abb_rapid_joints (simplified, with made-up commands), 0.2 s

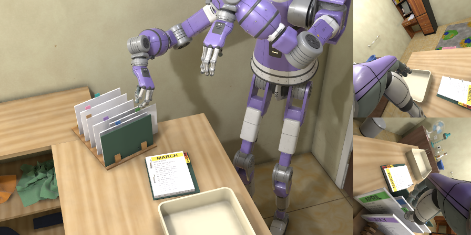R joints 19 46 14 102 71 -75 -72, 462 -385 191, 41 -20 -89, 44 90 0, 19, tips 15 30 125, 24 64 126, 6 64 126, -10 40 65. L joints 106 4 -57 91 51 -115 67, 481 -66 475, 0 0 -100, -100 0 0, 96, tips 15 12 123, 21 -106 124, 4 -106 125, -13 -107 122. Torso joints 511. Base. Camera 1766 554 1378, -67 -40 -62, -49 87 -4
T_ROB_R: MoveAbsJ [19.4,45.8,13.6,102.0,70.8,-75.3,-72.0], v10, fine, tool0;
T_ROB_R: g_MoveTo 19.0;
T_ROB_R: Set_thumb [14.9,29.9,124.5];
T_ROB_R: Set_index [23.9,64.0,125.7];
T_ROB_R: Set_middle [6.3,64.0,125.5];
T_ROB_R: Set_ring [-9.9,40.2,64.6];
T_ROB_L: MoveAbsJ [105.7,3.7,-56.6,90.9,50.9,-115.2,67.5], v10, fine, tool0;
T_ROB_L: g_MoveTo 96.0;
T_ROB_L: Set_thumb [15.1,12.0,123.1];
T_ROB_L: Set_index [21.1,-105.7,124.2];
T_ROB_L: Set_middle [4.0,-106.3,125.3];
T_ROB_L: Set_ring [-12.5,-106.9,121.6];
Set_torso [511.3];
Set_base [0.0,0.0,0.0];

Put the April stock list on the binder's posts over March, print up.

T_ROB_R: MoveAbsJ [12.3,44.6,17.8,109.5,69.4,-73.4,-70.7], v150, fine, tool0;
T_ROB_R: g_MoveTo 19.3;
T_ROB_R: Set_thumb [15.0,29.4,124.5];
T_ROB_R: Set_index [23.9,64.4,125.3];
T_ROB_R: Set_middle [6.3,64.2,125.5];
T_ROB_R: Set_ring [-9.9,40.3,65.0];
Set_base [-0.1,0.0,0.0];
